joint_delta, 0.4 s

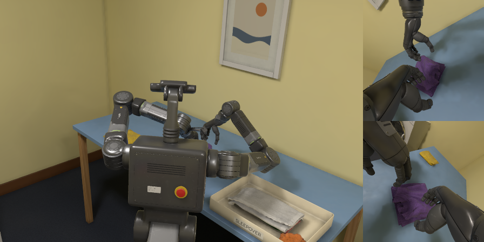R joints 75 37 -38 104 82 -95 -8, 504 -146 917, -5 -5 -100, 46 89 -7, 54, tips 15 12 124, 21 81 125, 4 81 125, -12 82 122, -28 84 110. L joints 119 12 -92 125 66 -87 101, 389 -63 913, 4 -4 -100, -97 25 -5, 54, tips 15 -13 125, 21 -81 125, 4 -81 125, -13 -82 122, -28 -84 109. Torso joints 169. Base. Camera -1118 -166 1721, 91 10 -40, 12 -99 3

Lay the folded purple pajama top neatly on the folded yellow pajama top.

R539406454406468513446499t500500500i500500500m500500500r500500500l500500500 L500528466507449527482501t500500500i500500500m500500500r500500500l500500500 T498 B500500500
